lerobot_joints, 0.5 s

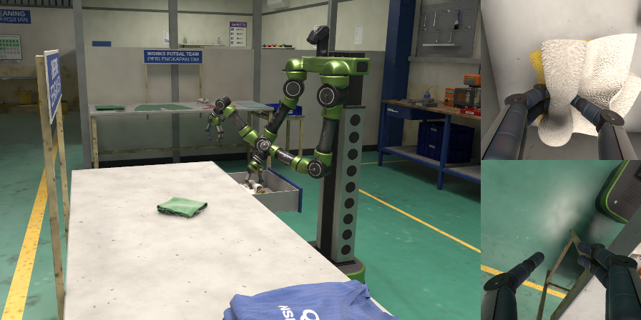R joints 30 20 119 -18 -102 -161, 484 -488 903, 0 0 -100, -53 85 0, 50, tips 0 -34 145, 12 33 146, -12 33 147. L joints -59 2 104 -34 -83 -123, 354 -114 686, 1 0 -100, 100 0 1, 11, tips 0 16 144, 12 -11 146, -12 -13 146. Torso joints 488. Base. Camera 1231 2202 1441, -31 -92 -23, -95 32 1
{"right_j1.pos": 29.7, "right_j2.pos": 20.5, "right_j3.pos": 119.0, "right_j4.pos": -17.9, "right_j5.pos": -102.2, "right_j6.pos": -161.3, "right_grip.pos": 40, "right_thumb_x.pos": 0.0, "right_thumb_y.pos": -34.3, "right_thumb_z.pos": 145.2, "right_index_x.pos": 11.5, "right_index_y.pos": 33.4, "right_index_z.pos": 146.3, "right_middle_x.pos": -11.5, "right_middle_y.pos": 33.2, "right_middle_z.pos": 146.6, "left_j1.pos": -59.1, "left_j2.pos": 1.7, "left_j3.pos": 103.5, "left_j4.pos": -34.2, "left_j5.pos": -83.0, "left_j6.pos": -123.3, "left_grip.pos": 9, "left_thumb_x.pos": 0.0, "left_thumb_y.pos": 16.0, "left_thumb_z.pos": 143.9, "left_index_x.pos": 11.5, "left_index_y.pos": -11.3, "left_index_z.pos": 145.8, "left_middle_x.pos": -11.5, "left_middle_y.pos": -12.9, "left_middle_z.pos": 145.9, "t1.pos": 487.6, "forward.pos": 0.0, "left.pos": 0.0, "turn_left.pos": 0.0}

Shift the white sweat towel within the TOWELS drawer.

{"right_j1.pos": 29.7, "right_j2.pos": 20.5, "right_j3.pos": 119.0, "right_j4.pos": -17.9, "right_j5.pos": -102.2, "right_j6.pos": -161.3, "right_grip.pos": 40, "right_thumb_x.pos": 0.0, "right_thumb_y.pos": -34.5, "right_thumb_z.pos": 145.3, "right_index_x.pos": 11.5, "right_index_y.pos": 34.1, "right_index_z.pos": 146.3, "right_middle_x.pos": -11.5, "right_middle_y.pos": 33.8, "right_middle_z.pos": 146.6, "left_j1.pos": -59.1, "left_j2.pos": 2.3, "left_j3.pos": 107.4, "left_j4.pos": -36.3, "left_j5.pos": -84.9, "left_j6.pos": -125.6, "left_grip.pos": 0, "left_thumb_x.pos": 0.0, "left_thumb_y.pos": -8.4, "left_thumb_z.pos": 132.1, "left_index_x.pos": 11.5, "left_index_y.pos": 7.3, "left_index_z.pos": 137.2, "left_middle_x.pos": -11.5, "left_middle_y.pos": 6.3, "left_middle_z.pos": 137.4, "t1.pos": 487.6, "forward.pos": -0.1, "left.pos": 0.0, "turn_left.pos": 0.0}
